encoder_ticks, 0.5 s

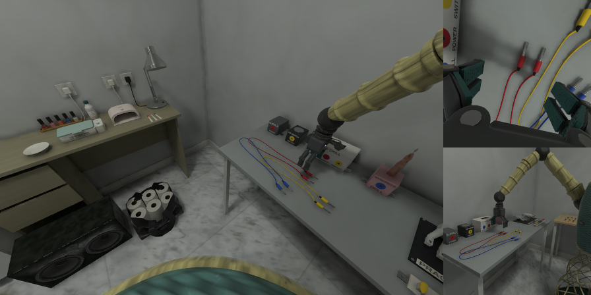R joints 138 8 10 102 -21 -39 140, 757 -197 74, 0 0 -100, -85 52 0, 110. Torso joints 548. Base. Camera 130 27 605, 72 24 -65, 32 -95 0
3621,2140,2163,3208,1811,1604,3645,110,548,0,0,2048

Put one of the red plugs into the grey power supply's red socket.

3596,2127,2137,3214,1839,1643,3715,28,547,0,0,2048
